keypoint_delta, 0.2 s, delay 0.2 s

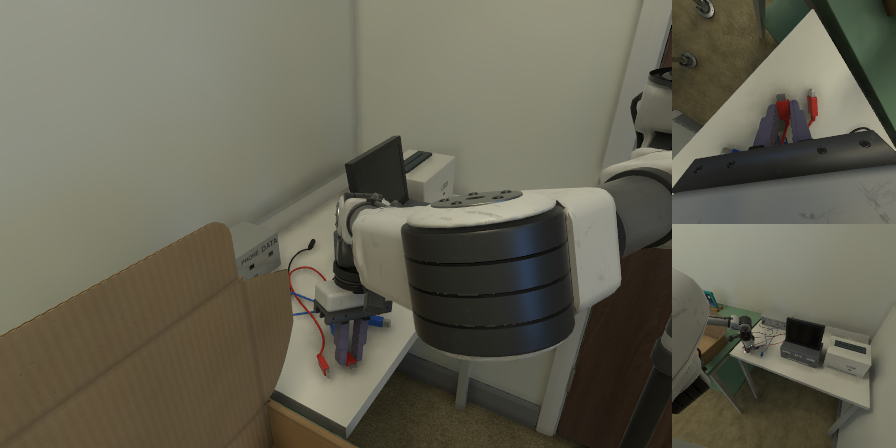R -1 501 519, -11 98 -17, -88 -18 -44, 18. Base. Camera 520, -2 46 89, 100 4 0

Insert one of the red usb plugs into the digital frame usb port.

R477499495543496515555510510 B500500500
